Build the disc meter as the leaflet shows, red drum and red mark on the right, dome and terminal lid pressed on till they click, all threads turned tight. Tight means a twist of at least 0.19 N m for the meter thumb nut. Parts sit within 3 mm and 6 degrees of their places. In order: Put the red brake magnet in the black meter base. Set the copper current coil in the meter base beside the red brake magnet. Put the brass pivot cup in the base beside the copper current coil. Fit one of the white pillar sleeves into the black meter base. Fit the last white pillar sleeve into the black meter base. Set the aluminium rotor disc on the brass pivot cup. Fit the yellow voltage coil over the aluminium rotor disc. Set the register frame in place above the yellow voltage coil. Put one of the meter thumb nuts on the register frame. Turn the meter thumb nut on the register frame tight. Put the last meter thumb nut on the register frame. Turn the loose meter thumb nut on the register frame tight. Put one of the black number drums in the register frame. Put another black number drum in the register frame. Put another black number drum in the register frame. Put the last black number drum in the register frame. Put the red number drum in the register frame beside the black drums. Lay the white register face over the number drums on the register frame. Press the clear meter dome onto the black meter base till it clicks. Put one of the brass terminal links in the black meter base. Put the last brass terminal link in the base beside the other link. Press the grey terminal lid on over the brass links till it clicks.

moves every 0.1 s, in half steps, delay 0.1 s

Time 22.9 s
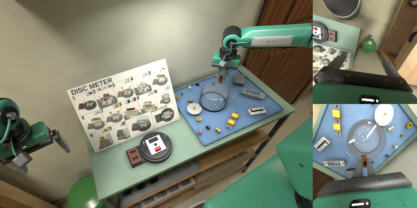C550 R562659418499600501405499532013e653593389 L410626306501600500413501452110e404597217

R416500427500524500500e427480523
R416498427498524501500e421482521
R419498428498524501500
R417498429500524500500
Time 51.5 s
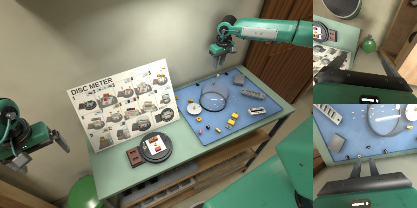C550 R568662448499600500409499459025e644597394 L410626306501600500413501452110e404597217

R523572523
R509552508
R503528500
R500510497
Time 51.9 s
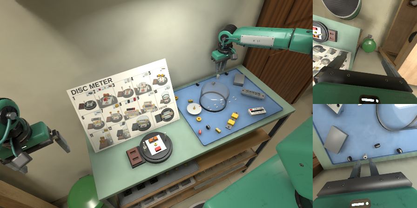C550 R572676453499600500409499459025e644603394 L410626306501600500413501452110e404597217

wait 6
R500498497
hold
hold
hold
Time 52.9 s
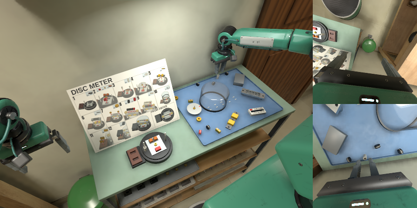C550 R572677452499600500409499459025e644604394 L410626306501600500413501452110e404597217

R502504499
R502510499
R502514499
R502514499
R500516497
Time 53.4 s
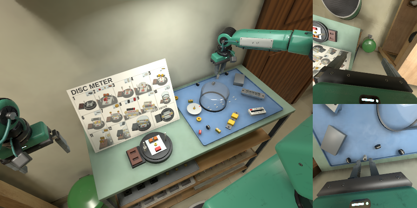C550 R572679453499600500409499459025e644605394 L410626306501600500413501452110e404597217

R502520496
R503522497
R502520499
R500514500
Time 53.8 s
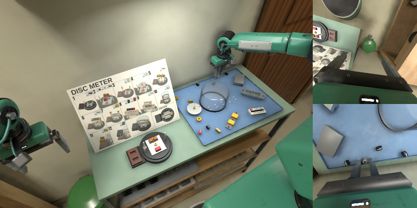C550 R572683452499600500409499460025e643607395 L410626306501600500413501452110e404597217

hold
R502500499
R503498497500500500475
hold
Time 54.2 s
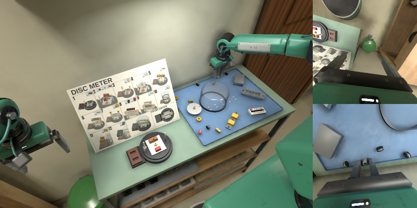C550 R572685453499600500409499459025e643607395 L410626306501600500413501452110e404597217

R502500499
hold
hold
hold
R502478499
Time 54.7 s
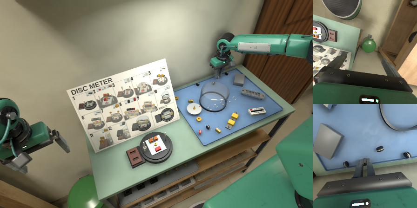C550 R572685452499600500409499459012e643607395 L410626306501600500413501452110e404597217

R500454497
R494424490e505468496
R487406479e500458497
R473406463
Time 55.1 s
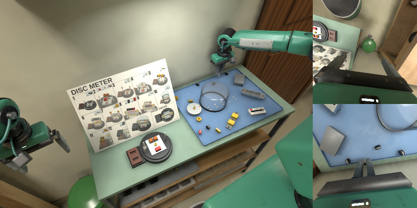C550 R571677452499600500409499459012e644604394 L410626306501600500413501452110e404597217

R459420443500500500500
R447444427
R439466418
R435484410e470484508
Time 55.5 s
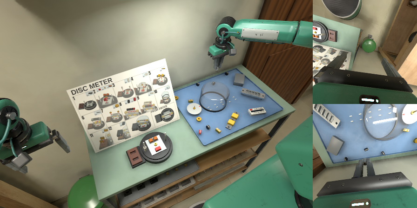C550 R563660441499600501409500459012e644596393 L410626306501600500413501452110e404597217

R435490410e465484509
R435494410e461488510
R435494410e454490511
R434494409e448490511
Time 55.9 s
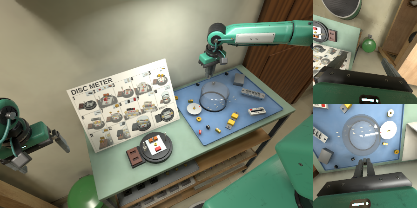C550 R548657422499600501409500459012e638593395 L410626306501600500413501452110e404597217

R433494410e445490510
R435494413500498500500e440490510
R435494410e433486508
R435494410
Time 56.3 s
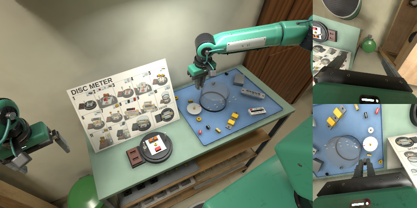C550 R534656403499600501409500459012e627590397 L410626306501600500413501452110e404597217

R435494410
R435494410
R435494410
R435494410e414486493
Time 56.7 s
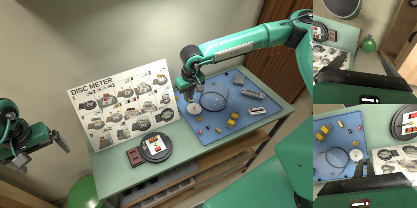C550 R519656384500600501409500459012e611588398 L410626306501600500413501452110e404597217

R437494412e413486488
R435494413e409490484
R436496415e411492480
R443504419498498501500
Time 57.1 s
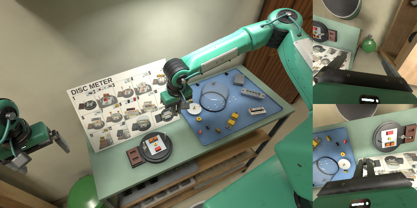C550 R505655365500600500409500459012e592585395 L410626306501600500413501452110e404597217

R454516432
R473530460
R491536487
R503524497
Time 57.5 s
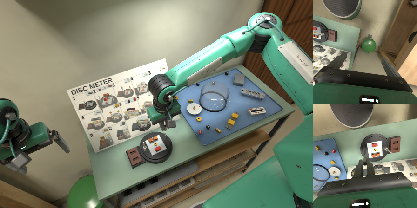C550 R494658351500600500409500458012e577586391 L409626306502600500413501452110e404597217

R504508499
hold
hold
R503500500
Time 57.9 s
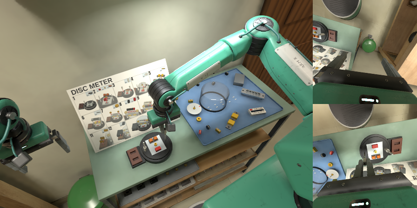C550 R494662350499600500409499458012e576588392 L410626306501600500412501452110e404597217

R504504502
R504506502
R504506499
R503506497
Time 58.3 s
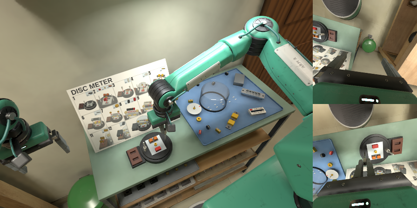C550 R494663351499600500409499458012e577588392 L410626306502600500413501452110e404597217

R502506499
R503506500
R504508499
hold
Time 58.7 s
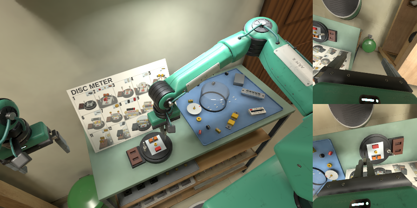C550 R494664351499600500409499458012e576589392 L410626306502600500413501452110e404597217

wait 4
R504498499
hold
hold
R504514499
R504530499
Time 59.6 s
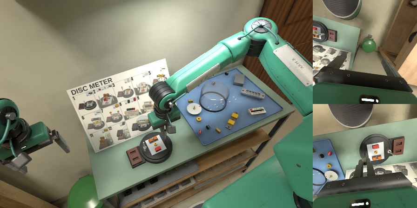C550 R494665351499600500409499458012e576589392 L410626306502600500413501452110e404597217

R504542499
R504546499
R502546499
R502540499e487518498
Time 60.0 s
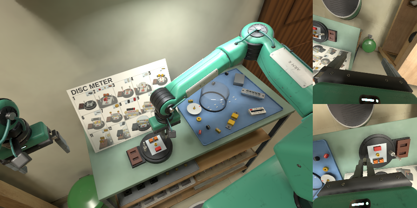C550 R495673351499600500409499458012e575594393 L410626306502600500413501452110e404597217

R503526497
R504514499
hold
R503500500
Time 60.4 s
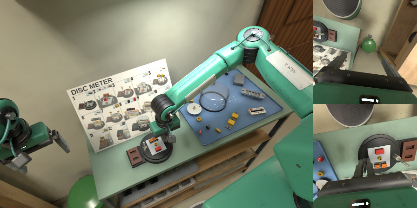C550 R495680351499600500409499458012e574597392 L410626306502600500413501452110e404597217

hold
hold
R502500499500500500510
R502500499500500500506
hold
